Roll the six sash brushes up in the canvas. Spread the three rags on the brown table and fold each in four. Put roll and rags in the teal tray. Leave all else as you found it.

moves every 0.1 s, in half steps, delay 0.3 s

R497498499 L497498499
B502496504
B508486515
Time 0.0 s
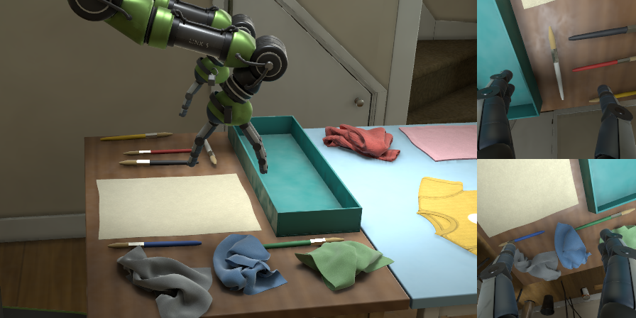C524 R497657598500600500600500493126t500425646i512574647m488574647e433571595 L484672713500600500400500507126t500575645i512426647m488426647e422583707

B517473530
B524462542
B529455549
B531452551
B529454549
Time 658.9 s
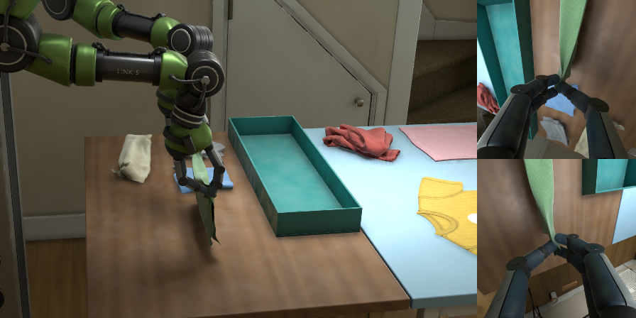C524 R488663578535593506592464514000t500493645i512506647m488504646e401588567 L479662635536593506408536485000t500509645i512496647m488496646e403591679

R490512499500498500500 L490512499
R482520496499498498500 L480520497500498500500
R477526497501498497500 L475526496499498498500
R473530497 L472530495
R472532495501498497500 L472530495501498497500
R472530495 L470530496
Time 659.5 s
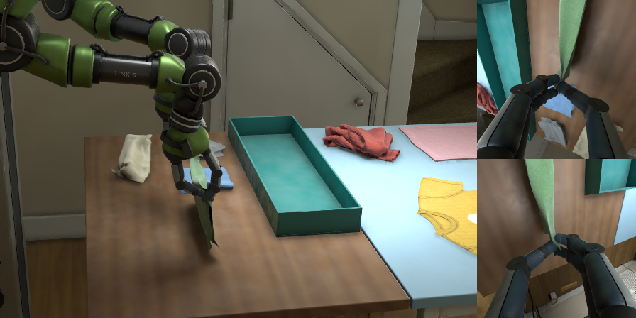C524 R486666577536593506592463515000t500493645i512506647m488504646e399587566 L476666635536593506408536485000t500509645i512496647m488496646e402591680

R472530495 L470530496501498497500
R474530494501500497500 L469530494
R474530494 L471530493499500498500
R472530495501498497500 L472530495499500498500
R472530495 L470530496
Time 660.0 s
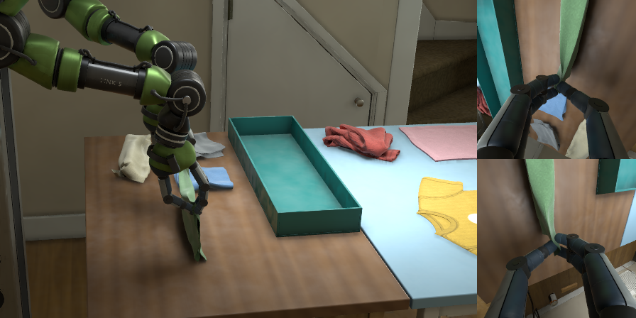C524 R480673576537593507591462516000t500493645i512506647m488504646e395586566 L470673633537593507409538484000t500509645i512496647m488496646e399591682

R472530495 L469530497501500497500
R472530495499500498500 L469530494
R470528496 L471528493
R470528496501500497500 L469528494499498498500
R471528493 L469528494
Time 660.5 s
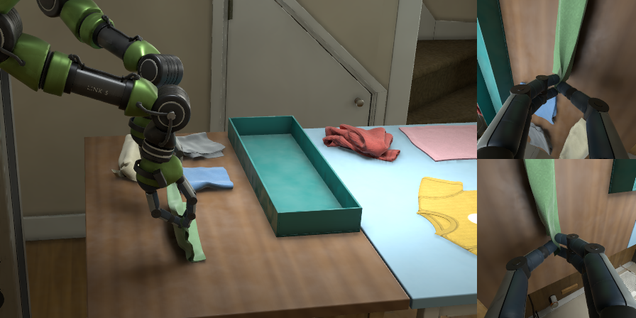C524 R474680575539592507590461516000t500493645i512506647m488504646e391585566 L464679632539592507410540484000t500509645i512496647m488496646e398591685

R471528493501498497500 L468528495
R469528494 L469528494499500498500
R468526495 L468528495
R468526495499500498500 L468526495501500497500
R469524494 L467526494
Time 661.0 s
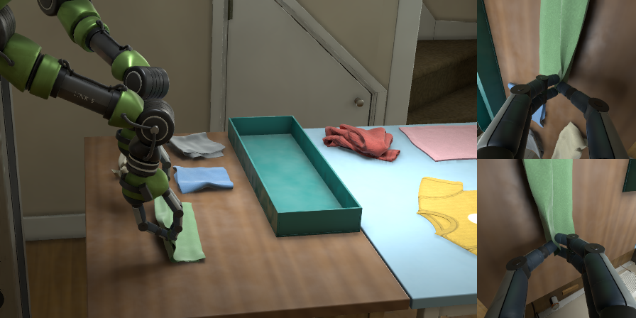C524 R468686574540591508590459517000t500493645i512506647m488504646e388584567 L457686631540591508410541483000t500509645i512496647m488496646e397591686

R467524494 L467524494
R467522494 L467524494
R465522495502500499500 L465522495
R467520494 L465520495
R471514493 L469514494
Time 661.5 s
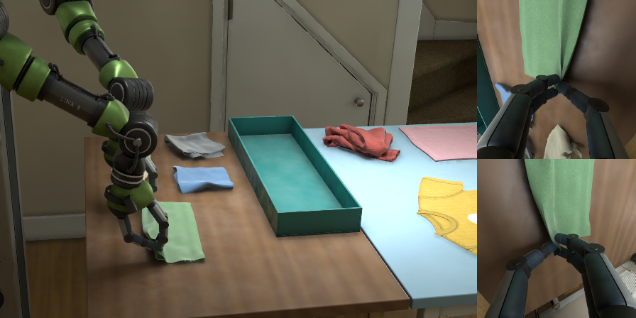C524 R462692573541591508589459517000t500493645i512506647m488504646e386582567 L450691630541591508411542483000t500509645i512496647m488496646e398591687

R476510495499500498500 L476510495
R485504497 L485506497
R493502499
hold
hold
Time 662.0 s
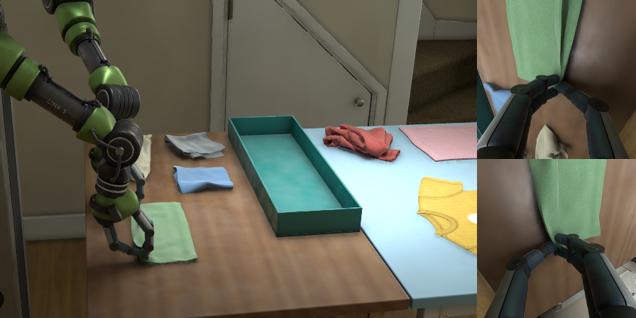C524 R455695571542591508589458517000t500493645i512506647m488504646e382581569 L444695628541591508411542483000t500509645i512496647m488496646e398591689

hold
hold
L502500499
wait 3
R497498499t500512494 L497498499499498498500t500488494
R495498498t500505497i500497498m500497498 L495498498t500495497i500502498m500502498
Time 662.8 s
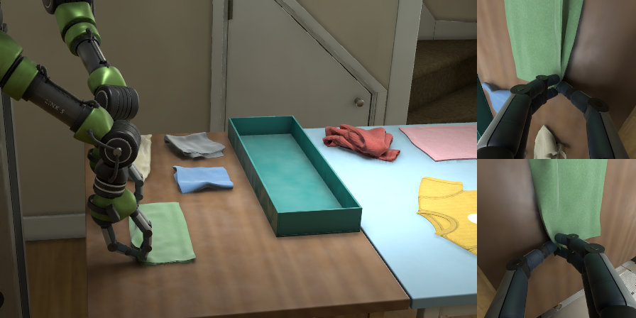C524 R455695571542591508589457517000t500493645i512506647m488504646e382581569 L443695628541591508411542483000t500509645i512496647m488496646e398591688

R493496499t500491500i500510500m500511500 L493498499t500508500i500488500m500488500
R491496500t500481500i500519500m500520500 L491496500t500517500i500479500m500479500
R490496499t500480501i500520501m500521501 L490496499t500518501i500479500m500479500
R490498499t500487500i500513500m500513500 L490496499i500487500m500487500
R492498498t500495500 L492498498t500504500
R492498498t500499500 L493498499
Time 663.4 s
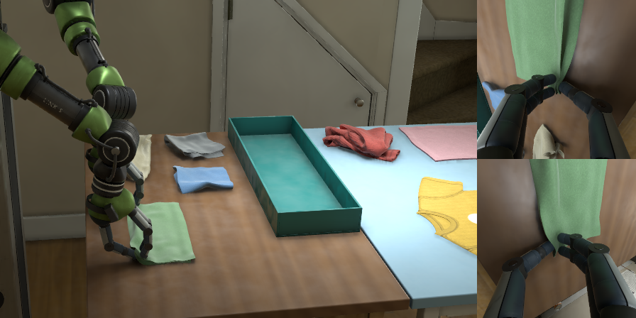C524 R453695571542590508589457517020t500481645i512517646m488517646e381580570 L442695628542591508411542482020t500520645i512483647m488483646e398590690

hold
hold
hold
R501486502 L498486501t500504500i500496500m500496500
R504472503 L500472500
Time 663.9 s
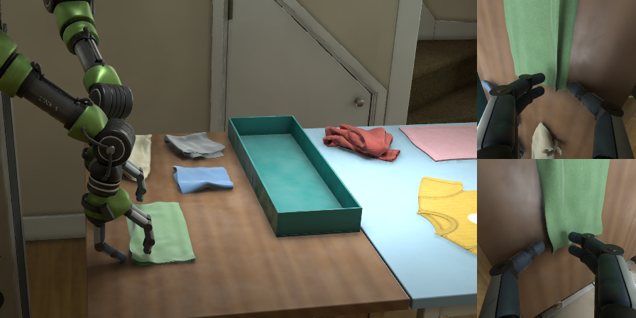C524 R452694571542591508589457517037t500473645i512526646m488526646e380579571 L441694628542591508411542482036t500527645i512474646m488474646e398590690

R508458502498500505500 L500458500
R515454503498500513500 L502454499
R524460502499500514500 L503462496498494501500
R538470502499502514500 L507474492495486503500
R555476496499506514500 L514480485492476507500
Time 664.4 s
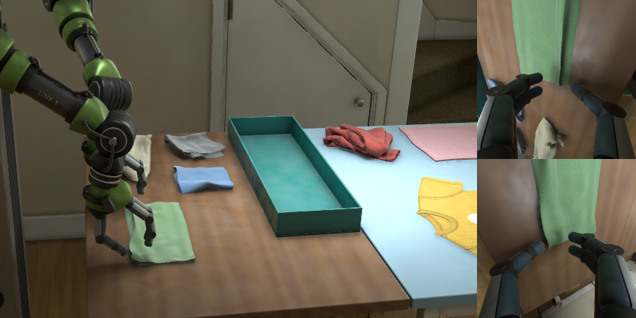C524 R453688571539592507590460517037t500473645i512526646m488526646e378579569 L441688628542591508411542482043t500531645i512470646m488470646e397590693

R573474491498508517500 L519478478489468509500
R579474481499512519500 L523480476487462510500
R580474471501514518500 L522482474486460508500
R573478459502514515500 L522486474486458508500
R570482449501516511500 L522488474488458507500
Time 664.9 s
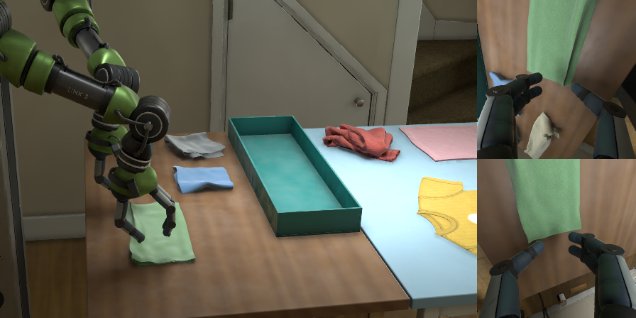C524 R465682570528596505595472513037t500473645i512526646m488526646e390584570 L443683624535593509414536463044t500531645i512470646m488470646e396590692

R561486441500516509500 L520490475488460507500
R557490434502518508500 L520490475488460507500
R547492428501518506500 L520492475488460507500
R542494424503518505500 L522492474489460509500
R534496421502518503500 L522494474489460509500
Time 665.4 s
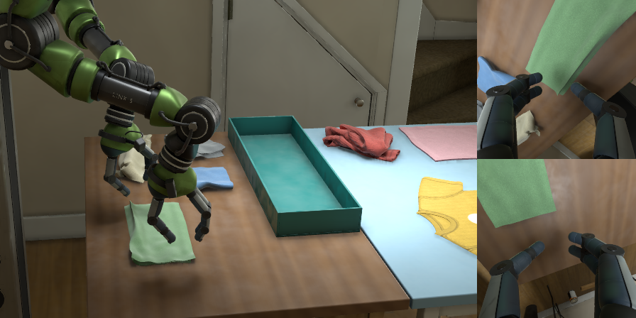C524 R480678558519598504598481501037t500473645i512526646m488526646e408590574 L448680618527596510429526435044t500531645i512470646m488470646e397591688

R528496420501518502500 L520496475491460508500
R521498431501516502500 L520498475490458506500
R513498446501512502500 L520498475490458506500
R506498469 L519500478489458509500
L518500479489460509500
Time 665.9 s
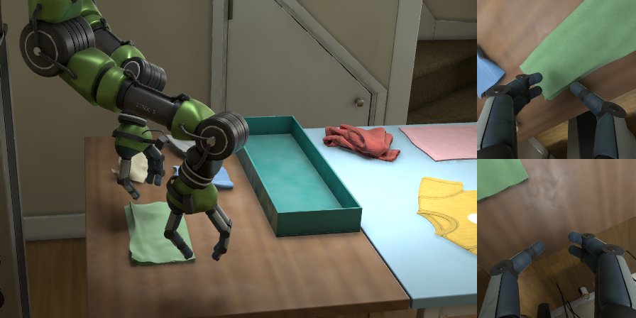C524 R488677541517598504598483487037t500473645i512526646m488526646e422591571 L453679612517598509452516414044t500531645i512470646m488470646e400591684

L518500479491460508500
L517502477490460506500
L517506477491458508500
L517508477491458508500
L514510480492458507500
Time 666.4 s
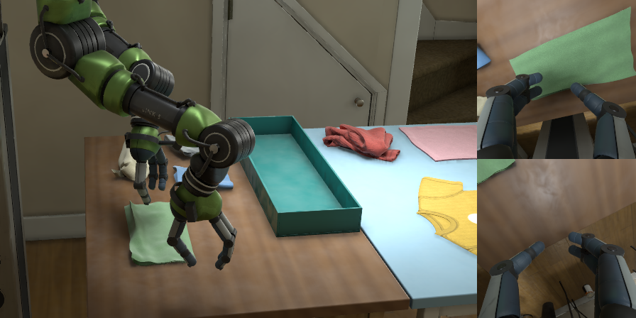C524 R489677537517599504597484484037t500473645i512526646m488526646e425591570 L458679607508599506482507402044t500531645i512470646m488470646e402591681

L513514481492460507500
L508514486494466506500
L506514490496474505500
hold
L499504498498494501500
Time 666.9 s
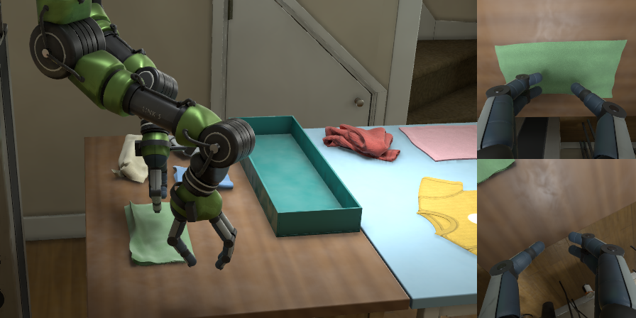C524 R489677537517599503597484484037t500473645i512526646m488526646e425591570 L461682602501600501513501401044t500531645i512470646m488470646e405591678

hold
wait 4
L495500503
hold
hold
hold
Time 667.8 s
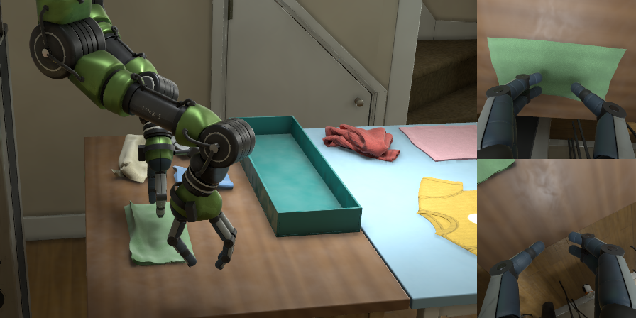C524 R489677537517599504597484484037t500473645i512526646m488526646e425591570 L461683601500600500519500402044t500531645i512470646m488470646e406591677

L498506501
L499514503
L499524503
L499532503
L498536501
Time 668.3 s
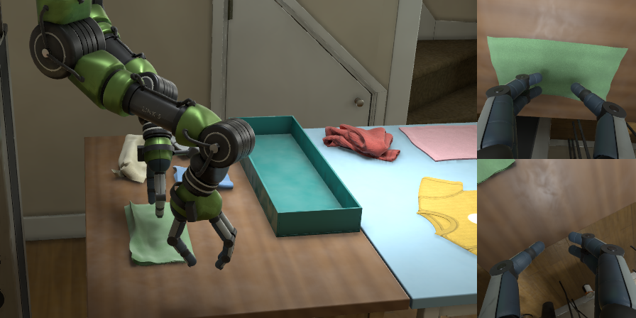C524 R489677537517599503597484484037t500473645i512526646m488526646e425591570 L461685602500600500519500402044t500531645i512470646m488470646e406591677

L498538501
L497538502
L497536502
L498530501
L498524501
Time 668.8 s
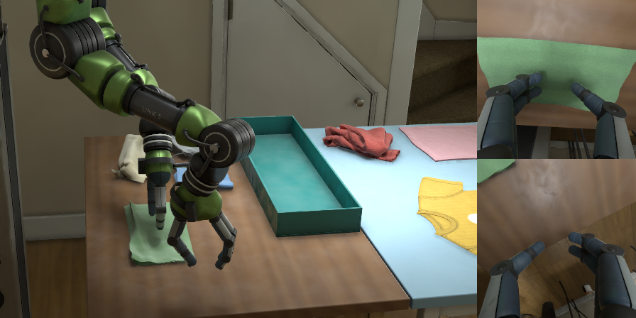C524 R489677537517599503597484484037t500473645i512526646m488526646e425591570 L461693602500600500519500402044t500531645i512470646m488470646e409591674

hold
L498504501
hold
Lm500500501
hold
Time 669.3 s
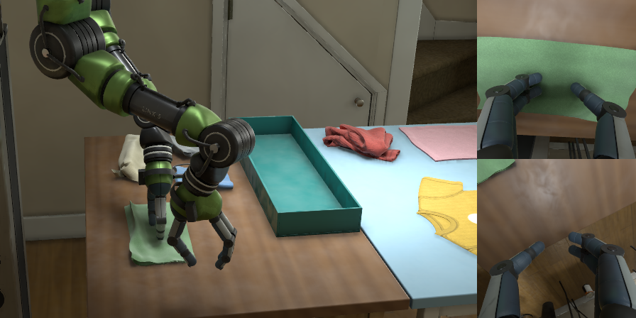C524 R489677537517599503597484484037t500473645i512526646m488526646e425591570 L461697602500600500519500402044t500531645i512470646m488470646e411591671

Lt500497501i500504501m500503501
Lt500496500m500505500
Lt500495500i500505500
Lt500495500i500506500m500505500
Lt500495500m500505500
Lt500495500i500505500m500505500
Lt500495500i500505500m500505500
Lt500495500i500505500m500505500
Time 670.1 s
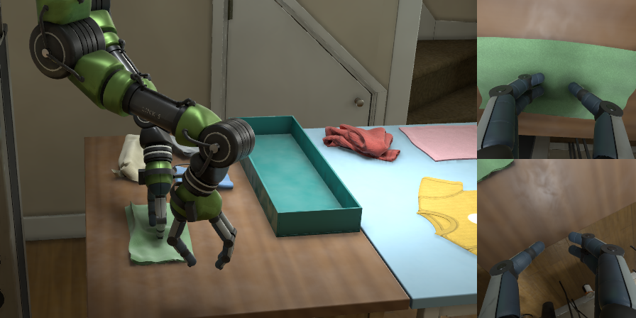C524 R489677537517599503597484484037t500473645i512526646m488526646e425591570 L461697602500600500519500402034t500526645i512475647m488475647e411591671

Lt500495500i500505500m500505500
Lt500495500i500505500m500505500
Lt500495500i500505500m500505500
Lt500495500i500505500m500505500
Lt500495500i500505500m500505500
